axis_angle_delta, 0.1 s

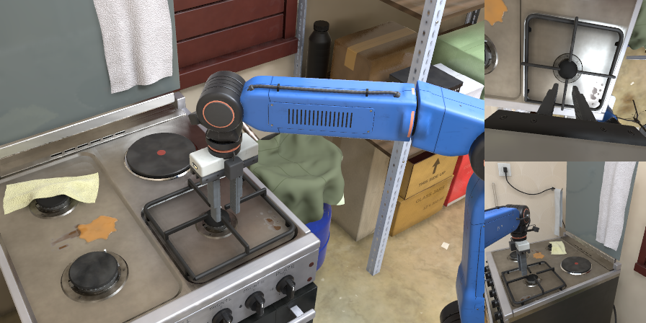R 667 361 916, 0 0 -100, 0 -100 0, 36. Camera -59 789 1732, 65 -42 -63, -54 -84 0

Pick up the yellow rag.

position: 1.8 1.0 2.5; rotation: 0.23 -0.27 0.93 4.3; gripper: 4.0
